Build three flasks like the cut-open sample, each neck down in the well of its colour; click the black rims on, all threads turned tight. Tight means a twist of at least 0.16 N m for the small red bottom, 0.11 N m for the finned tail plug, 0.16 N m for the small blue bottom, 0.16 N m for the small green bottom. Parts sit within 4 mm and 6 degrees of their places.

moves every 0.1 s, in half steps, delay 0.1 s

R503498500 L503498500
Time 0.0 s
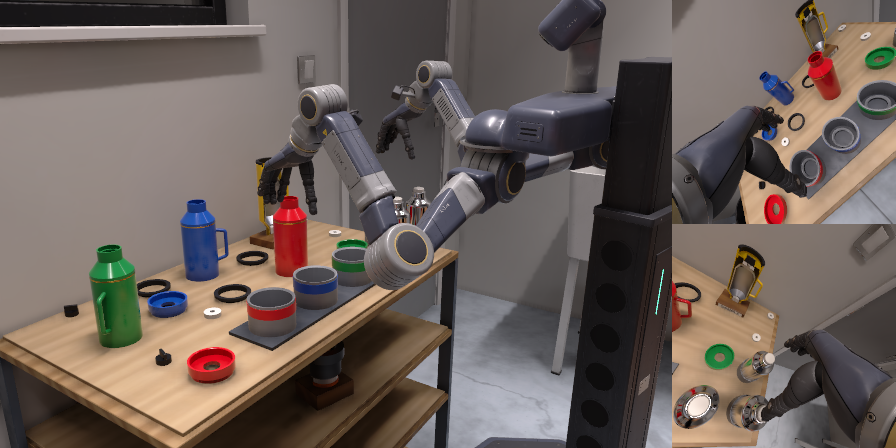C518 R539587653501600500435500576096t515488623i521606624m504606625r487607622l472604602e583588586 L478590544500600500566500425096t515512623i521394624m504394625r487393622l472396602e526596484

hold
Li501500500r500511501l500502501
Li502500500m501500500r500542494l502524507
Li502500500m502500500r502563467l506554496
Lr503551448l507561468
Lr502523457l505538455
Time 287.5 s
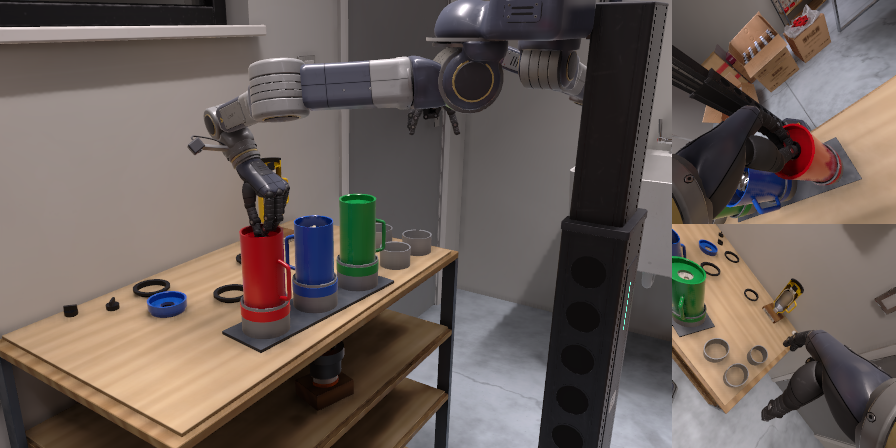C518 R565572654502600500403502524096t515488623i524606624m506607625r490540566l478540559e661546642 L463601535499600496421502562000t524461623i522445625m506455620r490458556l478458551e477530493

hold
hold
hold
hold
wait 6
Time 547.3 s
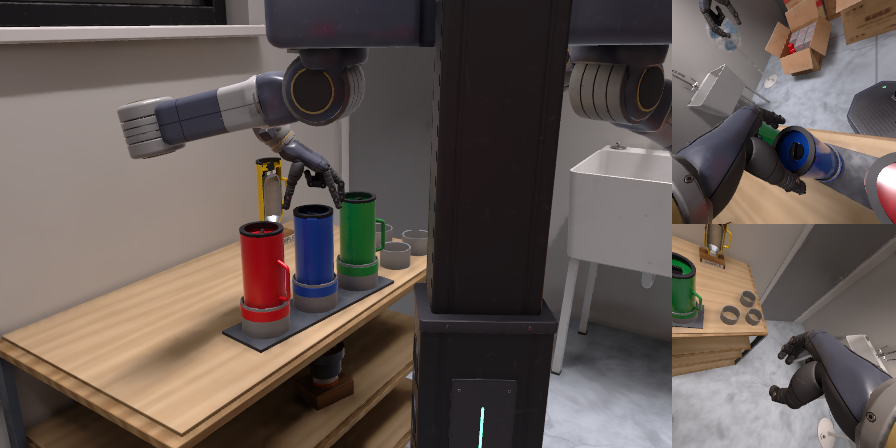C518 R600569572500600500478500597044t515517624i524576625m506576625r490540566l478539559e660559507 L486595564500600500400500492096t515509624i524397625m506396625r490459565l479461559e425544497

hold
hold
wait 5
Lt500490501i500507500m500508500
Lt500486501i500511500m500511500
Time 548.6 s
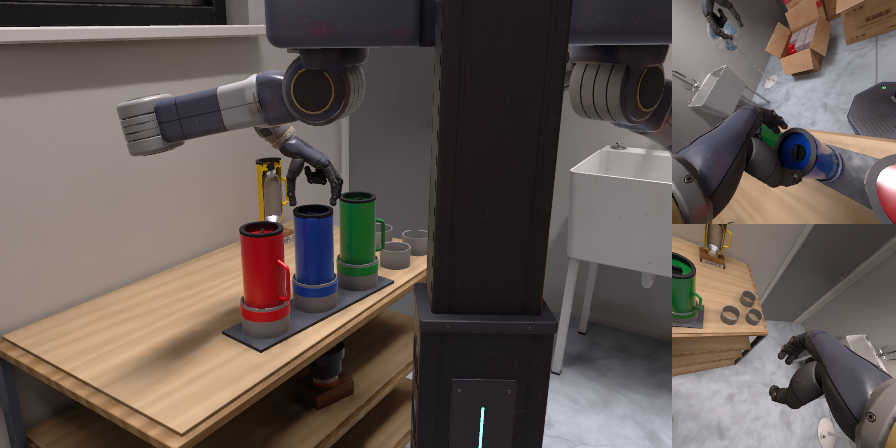C518 R600569572500600500478500597044t515517624i524576625m506576625r490540566l478539559e660559507 L487594564500600500400500492068t515494625i524411626m506411626r490460566l479461559e425543497

Lt500496500i500501500m500502500
Lt501485499i499507500m500508499r500500498l500500498
Lt500499500i500501500m500502500r500501500l500500501
Lt500505500i500500499r500500501l500500501
Li500498500
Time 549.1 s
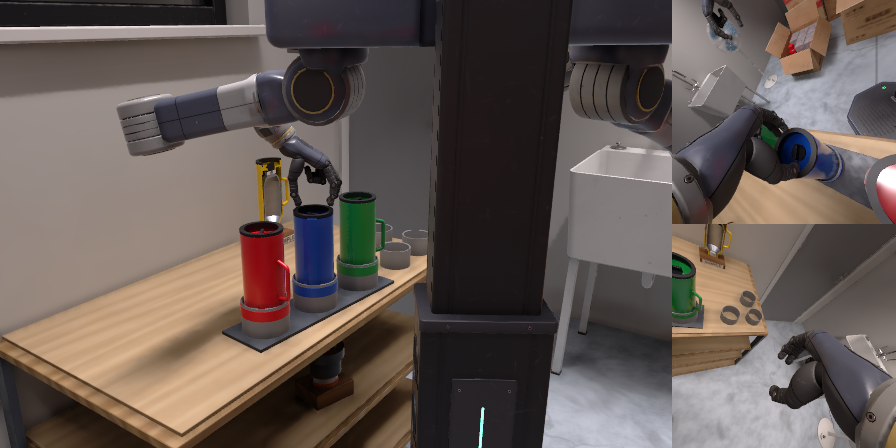C518 R600569572500600500478500597044t515517624i524576625m506576625r490540566l478539559e660559507 L487594564500600500400500492056t515486625i523415626m506416625r490460565l479461559e425543497

hold
L501504498
L501512498
L502518497
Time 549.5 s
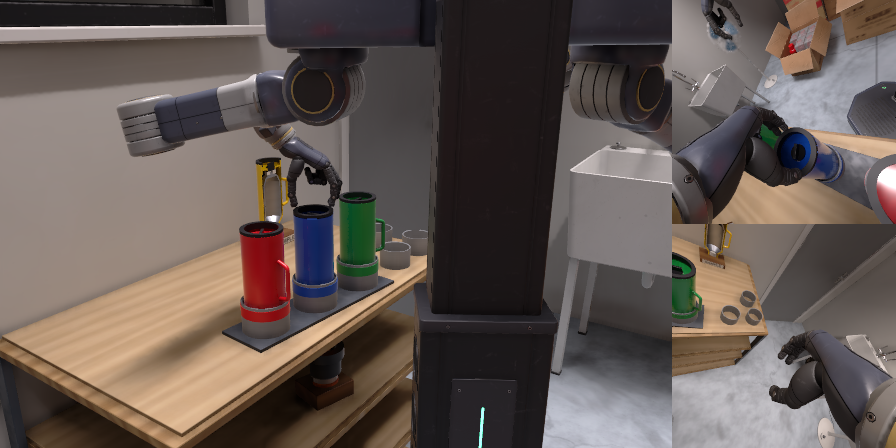C518 R600569572500600500478500597044t515517624i524576625m506576625r490540566l478539559e660559507 L487595564500600500400500492064t515493625i523413626m506414625r490460566l479461560e425543497

L501520496
L500520497
L497528498t500494500i500502500m500503500r500500499l500500499
L497534498t501484499i500506500m500507500r500500497l500500497
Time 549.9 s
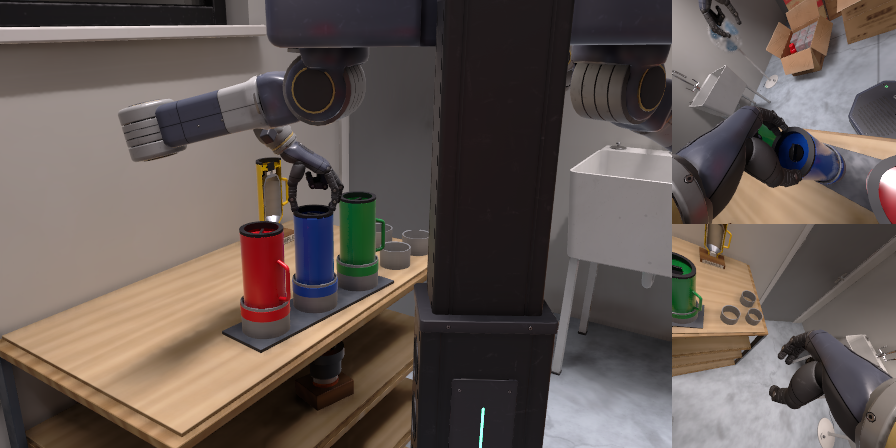C518 R600569572500600500478500597044t515517624i524576625m506576625r490540566l478539559e660559507 L487597564501600501400501491065t515495625i523414626m506415624r490460566l479461560e425545496

L497542498498500503500t502474497i500511499m500511499
L494544498r500500497l501500497
Lt501478499i500506500m500508501r500500497l501499498
Lt501483500i500503500m500505501r500500497l501499498
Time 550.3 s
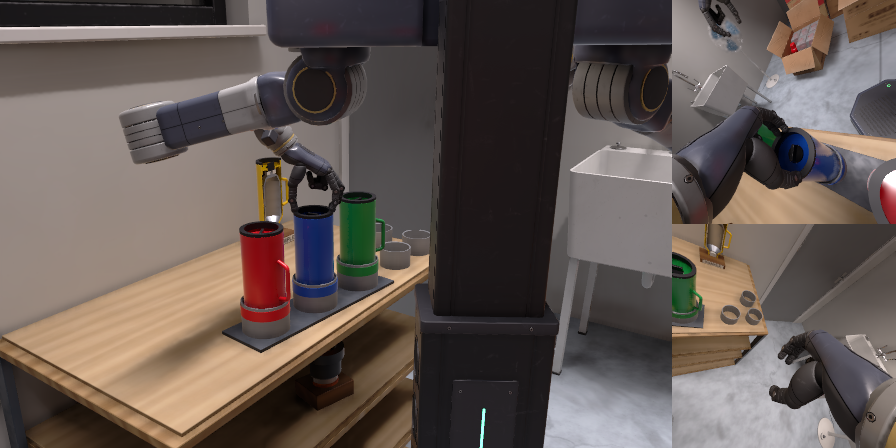C518 R600569571500600500478500597044t515517624i524576625m506576625r490540566l478539559e660559507 L488597563501600502400501491065t514496624i524416625m506416623r490460563l479461557e426546496

Lt501487501i500501501m500503502r500500497l500500498
L491534499t501489500i500500501m500502502r500500497l500500498
L491518499t501491500i500499500m500501502l500500498e499496504
L494500498t501493500i500499500m500501502r499499499l500499499e498486506
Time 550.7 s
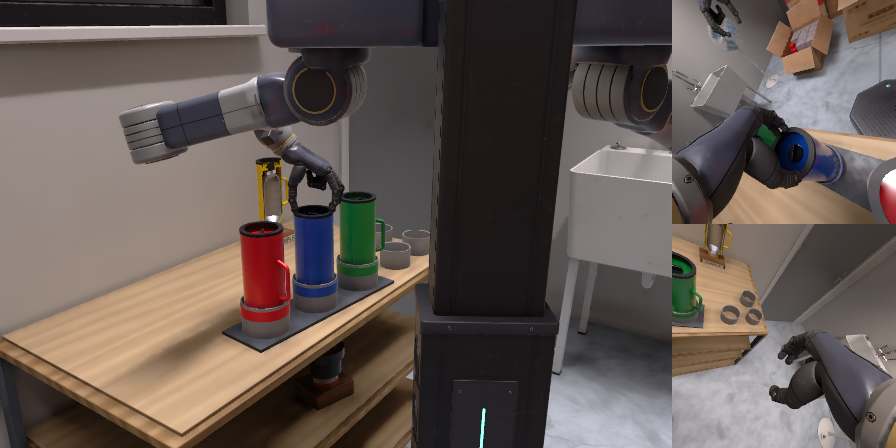C518 R600569572500600500478500597044t515517624i524576625m506576625r490540566l478539559e660559507 L487597563501600501400501491065t514495624i524415626m506415623r490460559l479460554e426546496

L497484498t501495501m500501502
L498478496t500497501r500499501l500500502
L500482493t500502500i500499500m500498500r500501507l501502507
L501492496i500499500m500498500r500501507
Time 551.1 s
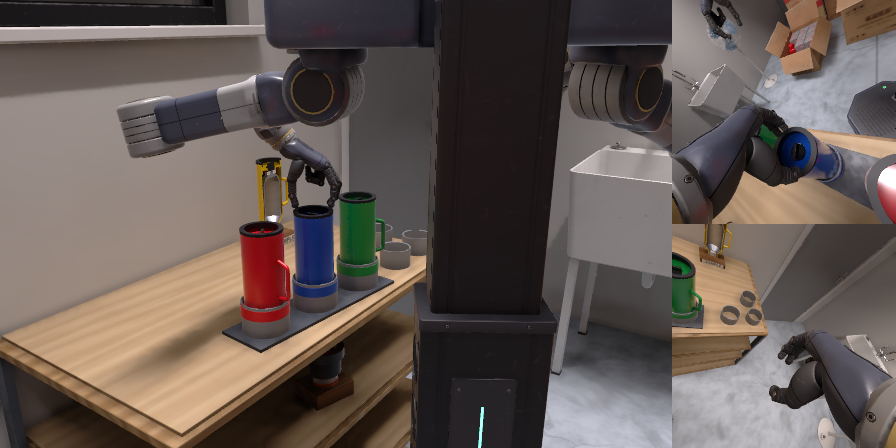C518 R600569573500600500477500597044t515517624i524576625m506576625r490540566l478539559e660559507 L487594564500600500400500491061t515491625i524414625m506416625r490459560l478460554e425544497

L501498498l500501504
hold
hold
Lt500501500i500499500m500498500
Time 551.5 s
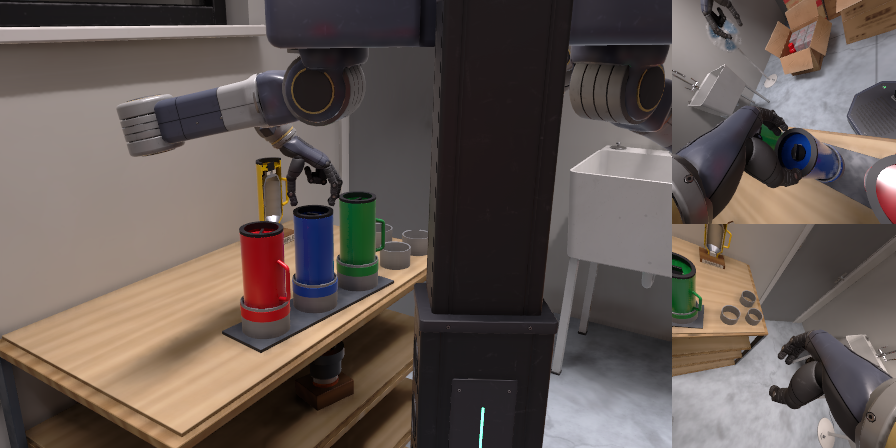C518 R600569572500600500478500597044t515517624i524576625m506576625r490540566l478539559e660559507 L487594563500600500400500491064t515493624i524414625m506414625r490460566l478461560e425543497

R501498496
L501498496i500499500
Lt500501500
hold
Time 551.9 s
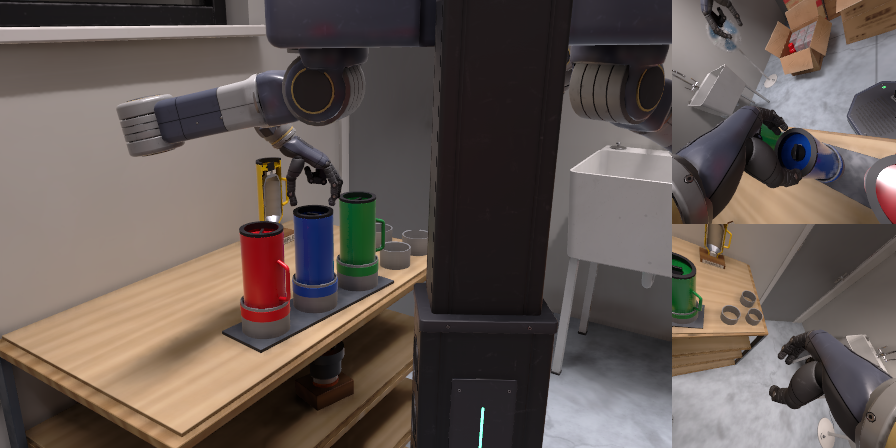C518 R600569572500600500478500597044t515517624i524576625m506576625r490540566l478539559e660558507 L487594563500600500400500491066t515494624i524413625m507412625r490460566l478461560e425543497

hold
L501508498t500499500i500501500m500501500
R501500498 L501516498
L501522498
L500522497m500501500
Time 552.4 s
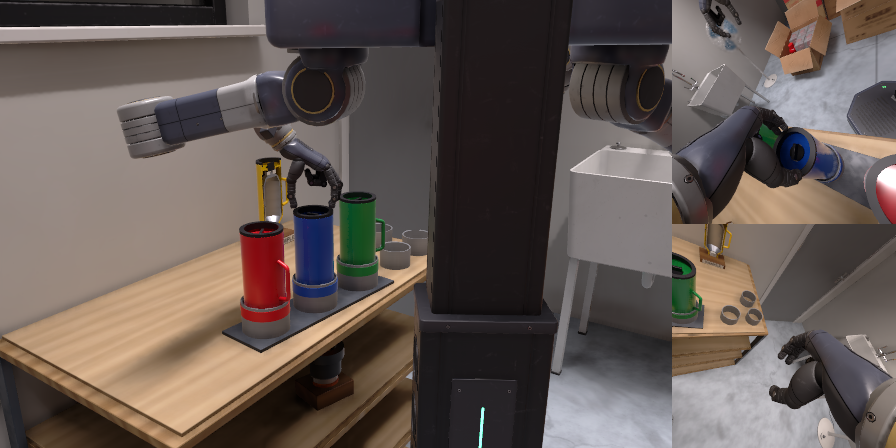C518 R600569572500600500478500597044t515517624i524576625m506576625r490540566l478539559e660558507 L487596563500600500400500491065t515494624i524413625m507413625r490460566l478461560e425544496

L500526497
L497534498
L497544498
L496554499t500498501
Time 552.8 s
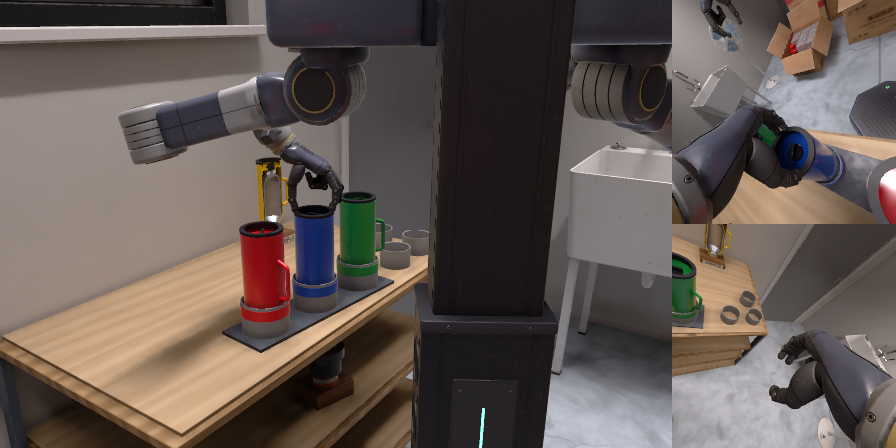C518 R600569571500600500478500597044t515517624i524576625m506576625r490540566l478539559e660558507 L487597563502600501400502491065t515494624i523414625m506414624r490460566l478461560e426546496

L494554498m500499502
Lt501496501
Li501498501
L491552499t501495501m500498502
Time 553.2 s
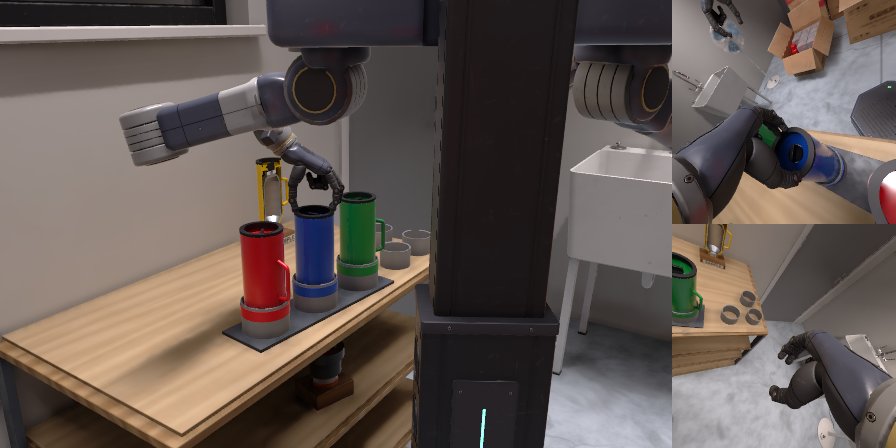C518 R601569571500600500478500597044t515517624i524576625m506576625r490540566l478539559e660559507 L488597563502600502400502491065t514495624i523415625m506415624r490460566l478461560e426547496

L491534499t502494501i501497501e500500503
L493514500m500497502e498490503
L496496499t502495501i501498501m500498503e498486506
L497480498
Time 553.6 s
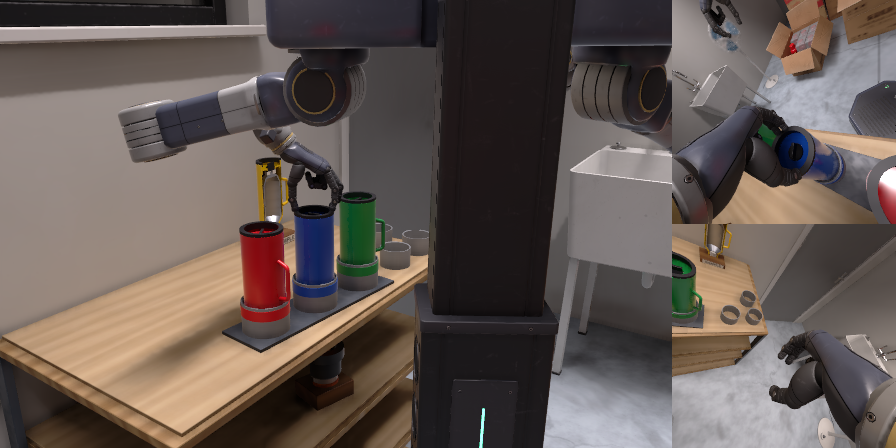C518 R600569572500600500478500597044t515517624i524576625m506576625r490540566l478539559e660559507 L487597564501600500400501491065t515492625i524413626m507413625r490460566l478461560e425546496

L501478496t500497500m500500501
Lt500491499i499505500m500506498r500500499l501499499
Lt500482497i499511499m500511496r500500497l501500497
Lt499503500i500498500m500501499r500500501l501500500
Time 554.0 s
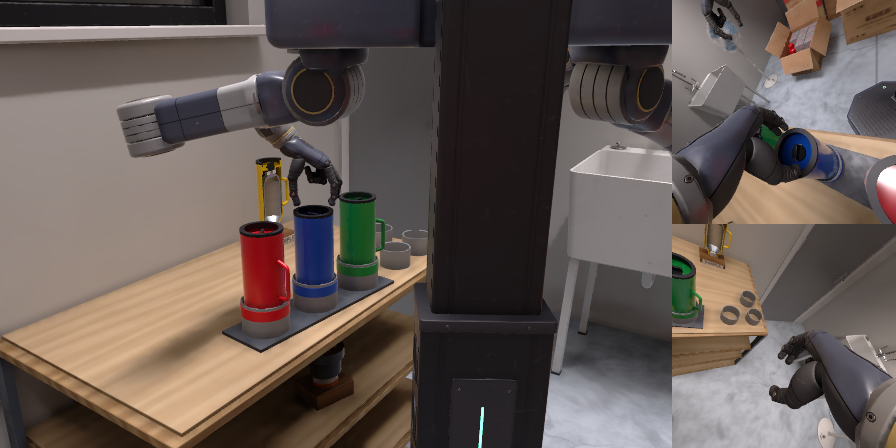C518 R600569572500600500477500597044t515517624i524576625m506576625r490540566l478539559e660558507 L487594563500600500400500491054t516485625i524415626m506415626r490460565l479461559e425543497

Lt499512500i500497499m500496500r500500501l500500501
Li500495500r500500502
hold
L498500499t500502500
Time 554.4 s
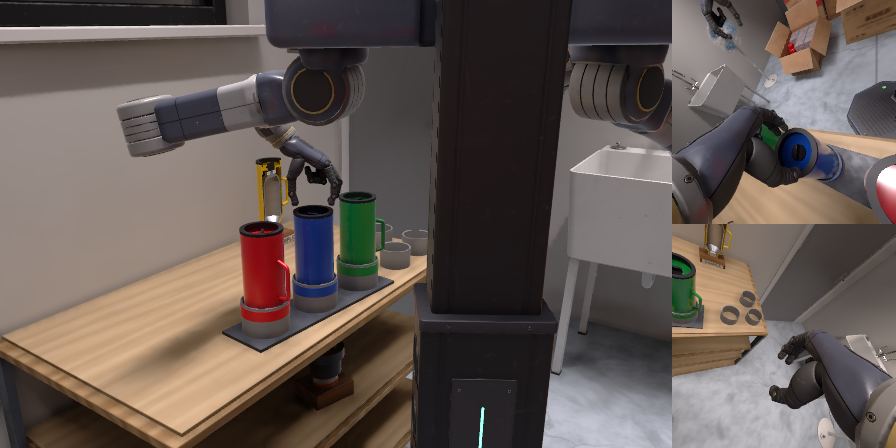C518 R600569572500600500478500597044t515517624i524576625m506576625r490540566l478539559e660558507 L487594564500600500400500491063t515492624i524414625m506414625r490460566l479461559e425543497

hold
L501500498
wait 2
L500488497500494500500t500501500i500499500m500498500
L500474497502486501500
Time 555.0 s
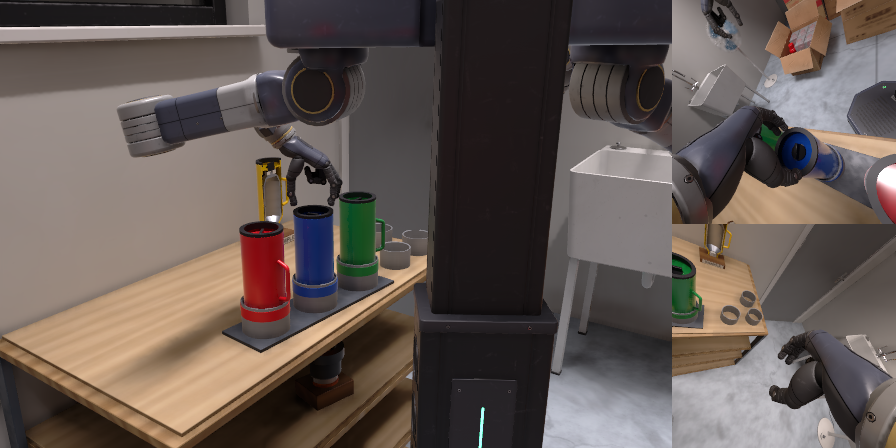C518 R600569572500600500478500597044t515517624i524576625m506576625r490540566l478539559e660558507 L486594564500600500400500491064t515493624i524414626m506414625r490460566l479461559e425543497

L493468495502478501500
L487466494503474500500t500501500e491480471
L477466494501470498500e489476463
L467466491500468500500
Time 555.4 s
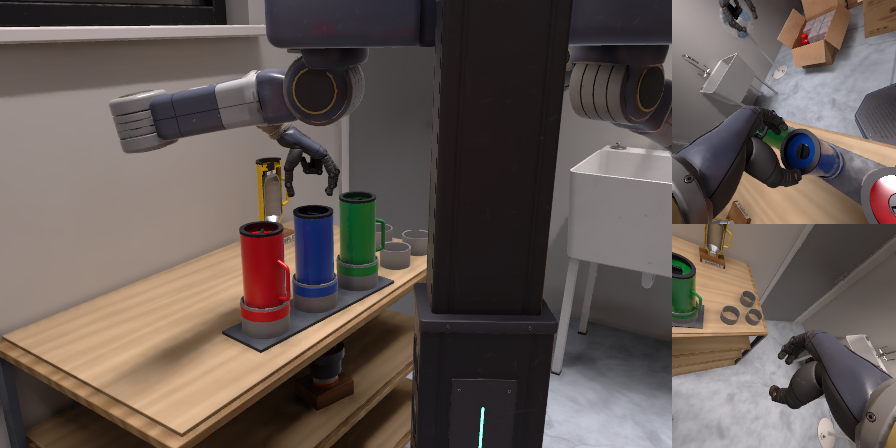C518 R600569572500600500478500597044t515517624i524576625m506576625r490540566l478539559e660559507 L485587563500600501403500476066t515494624i524413626m506412625r490460566l479461559e423540492

L454466489500468500500
L445468488500470500500
L448474487498474499500
L456482489498480499500e499484467
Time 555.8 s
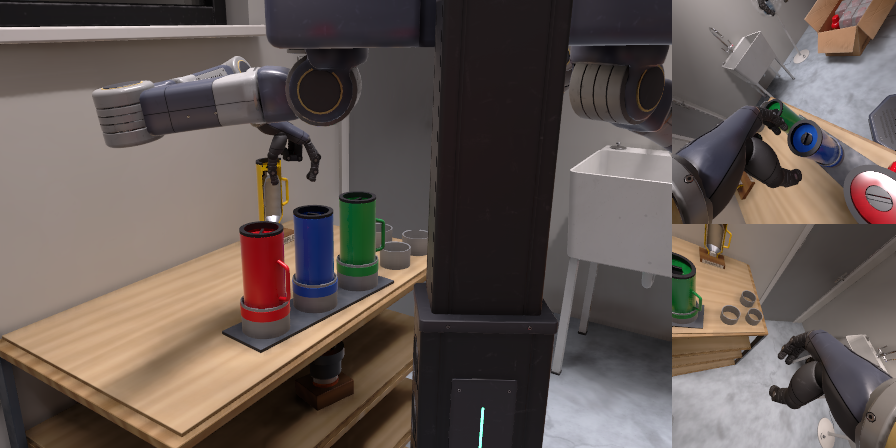C518 R600569572500600500478500597044t515517624i524576625m506576625r490540566l478539559e660559507 L475580562500600501412500453067t515494624i524413626m506412625r490460566l479461559e422536481

L475490494e499486484
L492496497499498502500e500496500
L501500498
L504500498500500500500
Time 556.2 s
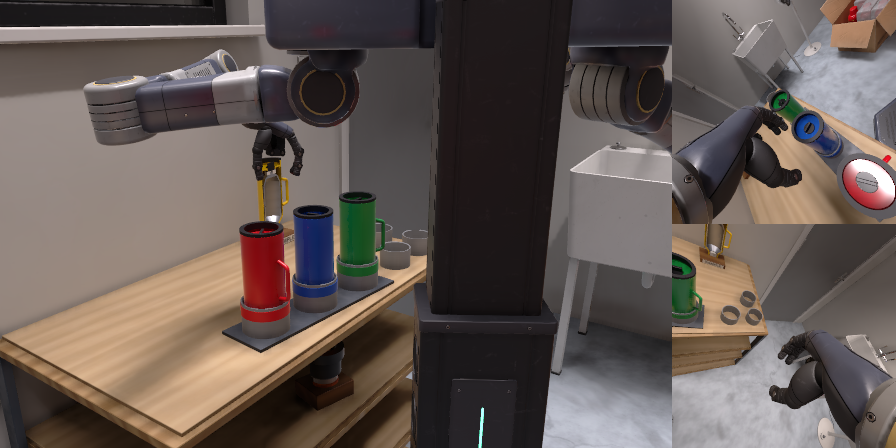C518 R600569572500600500478500597044t515517624i524576625m506576625r490540566l478539559e660559507 L469577560500600500416500446067t515494624i524413626m506412625r490460566l479461559e421534476

L502500497
hold
hold
hold
